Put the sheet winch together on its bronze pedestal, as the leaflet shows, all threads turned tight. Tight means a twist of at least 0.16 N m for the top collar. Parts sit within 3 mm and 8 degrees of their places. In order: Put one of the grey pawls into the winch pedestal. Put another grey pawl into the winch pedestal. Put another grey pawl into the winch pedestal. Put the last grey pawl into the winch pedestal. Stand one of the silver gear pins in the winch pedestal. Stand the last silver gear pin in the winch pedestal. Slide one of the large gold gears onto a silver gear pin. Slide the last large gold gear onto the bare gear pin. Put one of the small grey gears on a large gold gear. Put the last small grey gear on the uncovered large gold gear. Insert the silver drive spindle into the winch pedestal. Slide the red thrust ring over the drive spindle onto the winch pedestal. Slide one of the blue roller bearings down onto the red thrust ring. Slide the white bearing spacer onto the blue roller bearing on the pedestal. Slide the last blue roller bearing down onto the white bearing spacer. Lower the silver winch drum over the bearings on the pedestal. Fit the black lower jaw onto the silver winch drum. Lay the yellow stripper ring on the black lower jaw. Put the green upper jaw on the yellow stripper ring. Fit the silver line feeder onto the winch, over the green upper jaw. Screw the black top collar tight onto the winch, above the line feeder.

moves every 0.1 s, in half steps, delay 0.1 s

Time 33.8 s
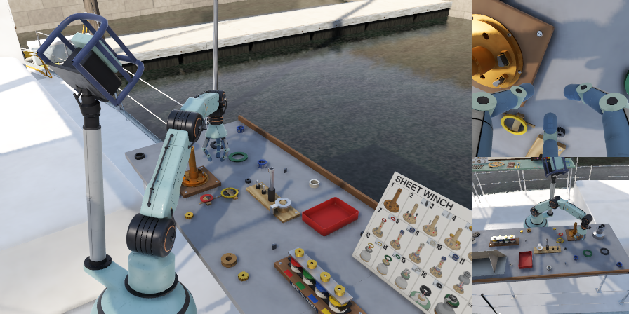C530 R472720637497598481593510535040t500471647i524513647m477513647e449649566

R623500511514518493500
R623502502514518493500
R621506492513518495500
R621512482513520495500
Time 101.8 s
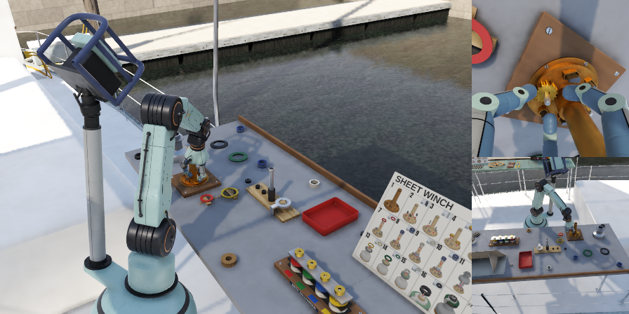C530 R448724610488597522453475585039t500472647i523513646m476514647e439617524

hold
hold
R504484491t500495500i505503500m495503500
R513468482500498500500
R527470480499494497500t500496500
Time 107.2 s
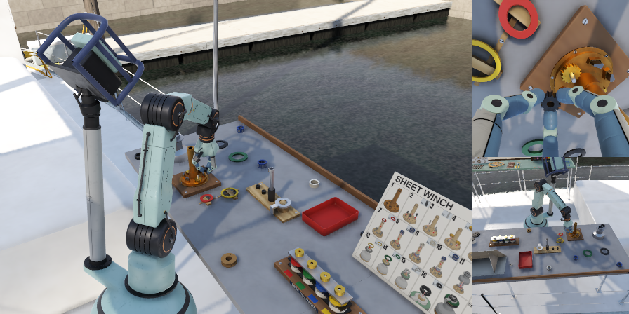C530 R459716608491598517440481577019t500483646i515508646m484510646e439616522

R465512495501514507500
R483506499
Rm512491493
hold
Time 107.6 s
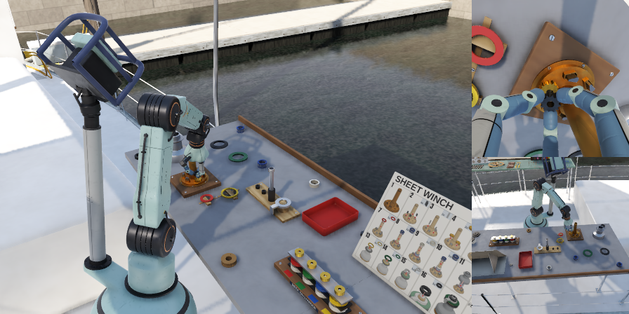C530 R448719607488597521453476585019t500483646i515508646m484509646e438615519

R500500500502500501500
hold
hold
hold
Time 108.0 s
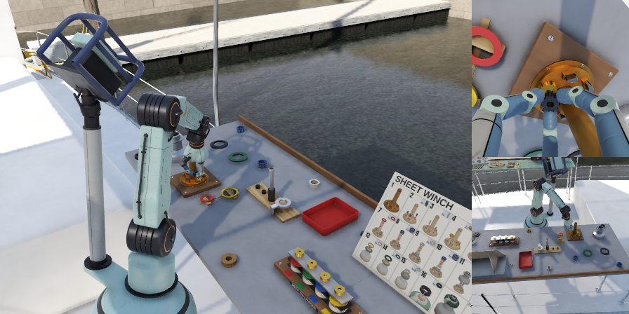C530 R448719607488597522453475584019t500483646i515508646m484509646e438615519

R500502504
R501506507
R502508510498500499500
R503508508
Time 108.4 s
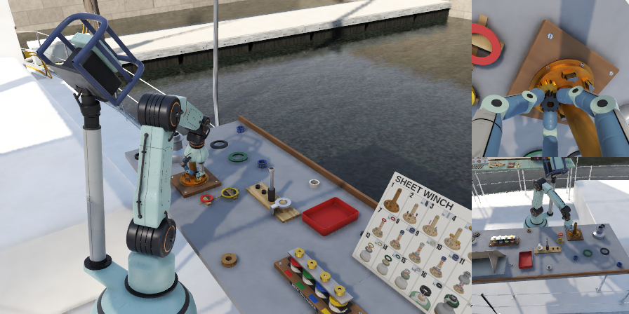C530 R448720608488597522453475584019t500483646i515508646m484509646e438615520

R501506507
R502506505
R502506505
R500506504
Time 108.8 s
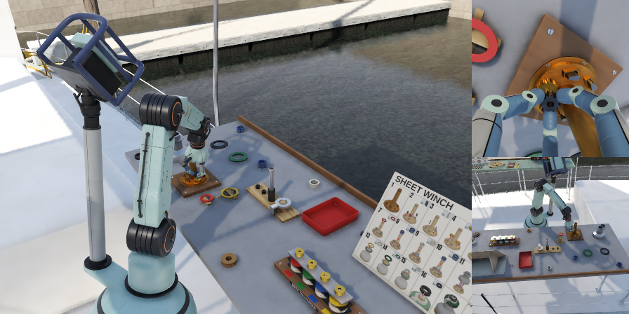C530 R448722609488597521453476585019t500483646i515508646m484509646e439616522

R498506504
R497508501
R498508499
R500506500
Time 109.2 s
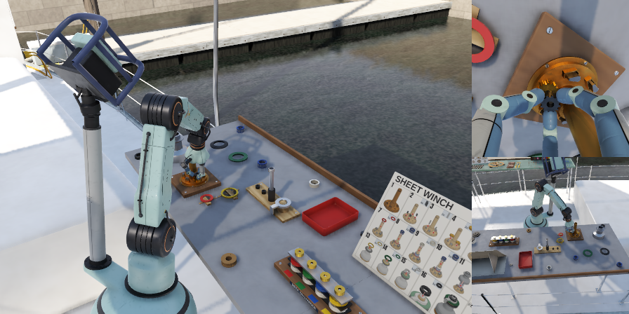C530 R448723610488597521453476585019t500483646i515508646m484509646e439617524

R500506500
hold
hold
hold
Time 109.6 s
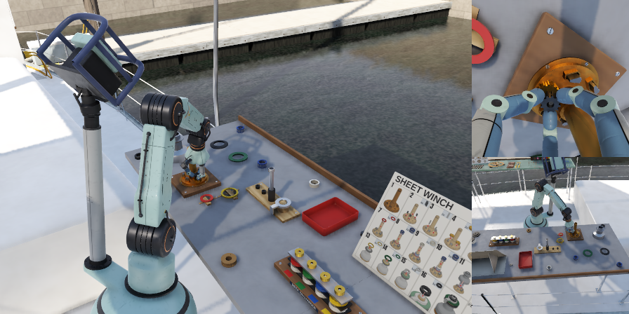C530 R448724610488597521453475585019t500483646i515508646m484509646e439617524

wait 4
Rt500508497i491496496m509494496
Rt500502499i497499499m503498499
Rt500499500i501501500m499501500
Rt500496500i503501500m497501500
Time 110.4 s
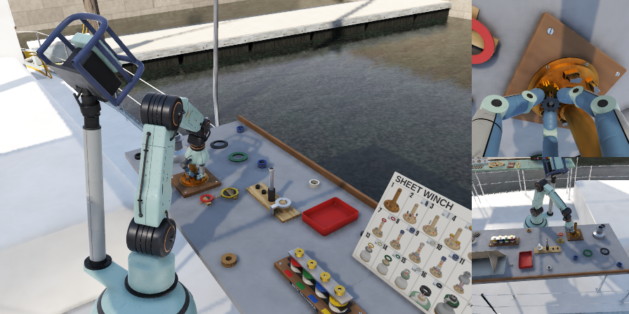C530 R448724610488597521453476585021t500483646i516509646m483510646e439617524

Rt500494500i505502500m496502500
Rt500491500i507504500m493504500
Rm496503500
Rt500497500
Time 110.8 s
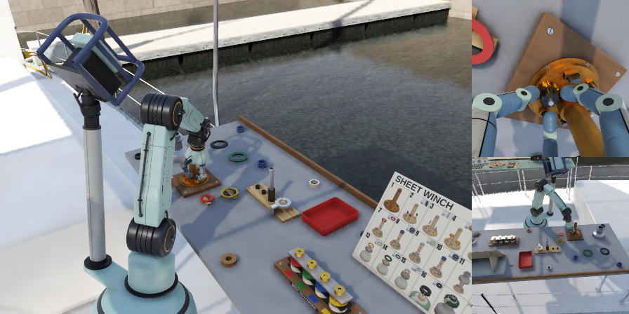C530 R448724610488597521453476585034t500475647i521512646m478513646e439617524

Ri501501500
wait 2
R505482489t500493500i506503500m494503500
R514464475
R533462449499504502500t500495500
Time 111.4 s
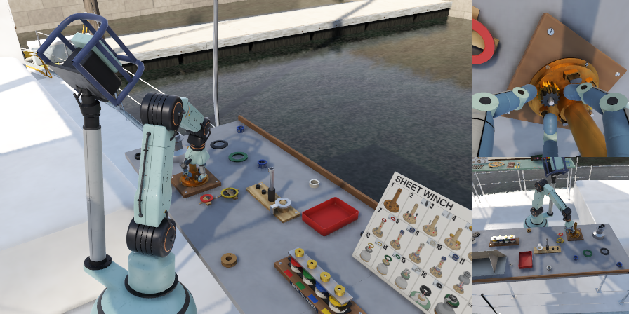C530 R449723609488597521453476585041t500471647i524514647m476514646e439616523

R550472426497510501500
R562482414494516499500
R571488410491518500500
R575492409491520500500
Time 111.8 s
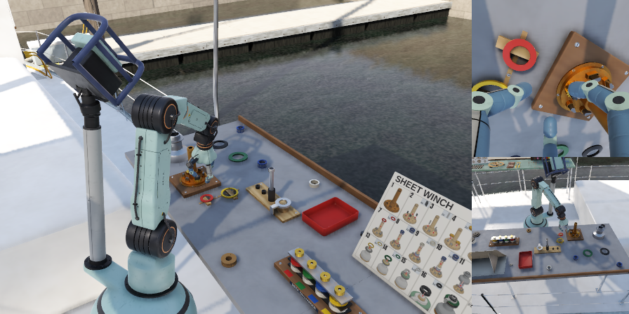C530 R458716595489597521459477588051t500467647i529516647m471517646e436613511

R578492408492520498500
R578492413492520498500
R581494416491522500500
R586494421492522498500
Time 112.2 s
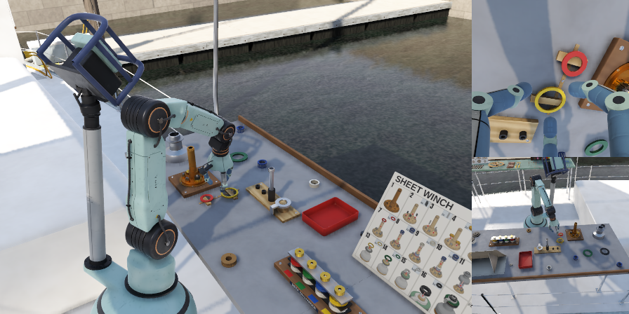C530 R473714577491598518471480594051t500467647i529516647m471517646e431612504

R590494421492520498500
R589496422492520498500
R594498422492522498500
R596498428493522497500
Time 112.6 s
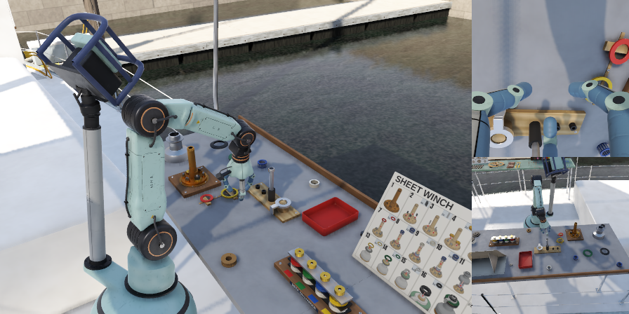C530 R494713557493599514488485598051t500467647i529516647m471517646e431612507

R599498429491522496500
R601498435492522498500
R603500435492522498500
R603502440493522497500
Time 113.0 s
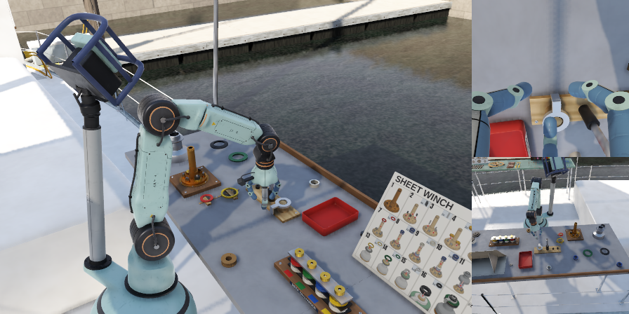C530 R515712541496599510504490599051t500467647i529516647m471517646e441614511

R607504442493522497500
R609506447494522495500
R611510450494522495500
R611514457495522496500
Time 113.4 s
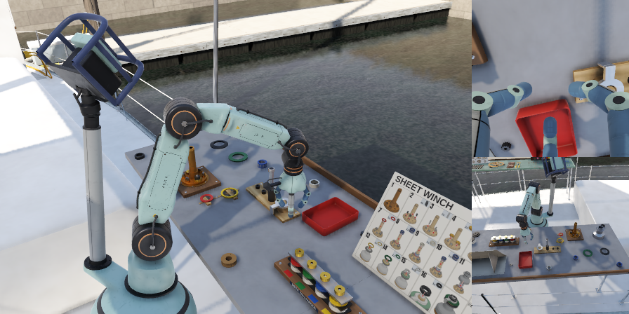C530 R537713529499600506520494598051t500467647i529516647m471517646e457619513

R614520465495522496500
R616526470495522496500
R617532477495520496500
R613538489495518496500
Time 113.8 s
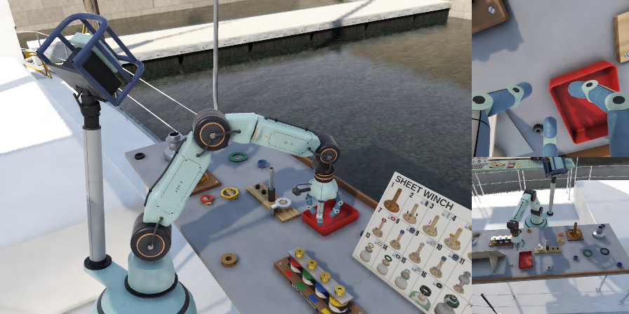C530 R561716520501600503536497593051t500467647i529516647m471517646e477629512

R611542499495518496500
R599544506495516496500
R583542512498512495500
R559534515500508496500
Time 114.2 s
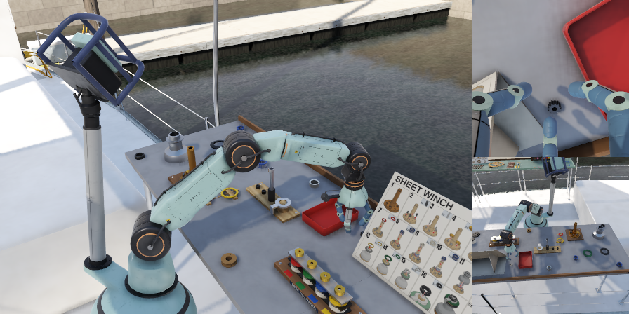C530 R582724518503600500546499589051t500467647i529516647m471517646e496648511

R537524511499504497500
R519512507499502497500
hold
hold
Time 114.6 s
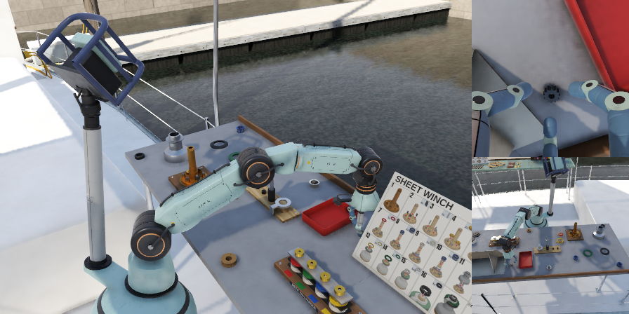C530 R594730521505600498551499586051t500467647i529516647m471517646e504660512

hold
R506514501t500505500i496498500m504498500
R510526502
R507530503t500505500i496498500m504498500
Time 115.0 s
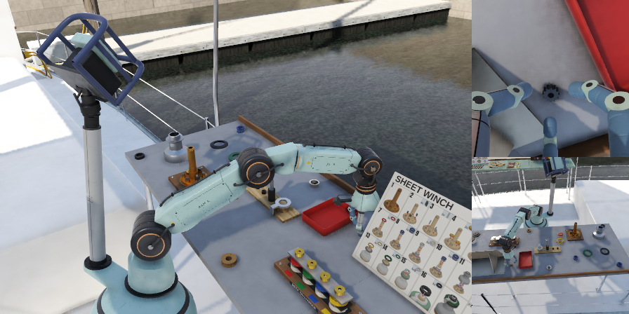C530 R594731521505600499551499586049t500468647i529516647m472516646e504660512

R502522501t500501500m501499500
R500512500t500505498i494497498m506497498
R500504500t500502499i498499499m502499499
Rt500505499i493496498m507496498
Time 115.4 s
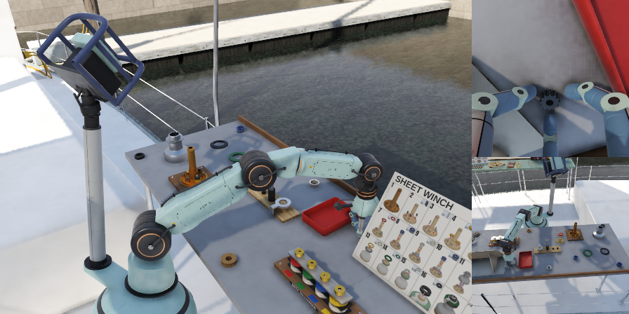C530 R595736521505600498551499586041t500472646i525514646m475514646e506663512

Rt500500501i499500500m501500500
Rt500501501i499499501m501500501
Rt500502501i499499502m501499502
Rt500504500i498499501
Rt500504500i496498500m503498500
